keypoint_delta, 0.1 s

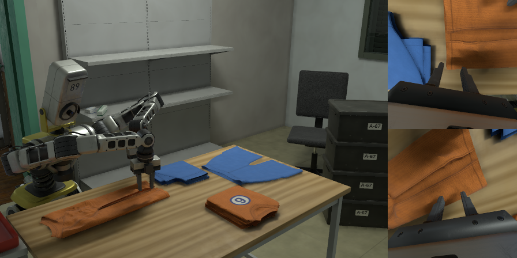R -194 710 1462, -3 100 4, 89 1 47, 40. L -224 719 1615, 11 98 -16, -89 2 -46, 40. Base. Camera 778, 0 30 95, 100 0 0

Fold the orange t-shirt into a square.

R523506516503500496497500506 L496502494507500493501501504 B500500500
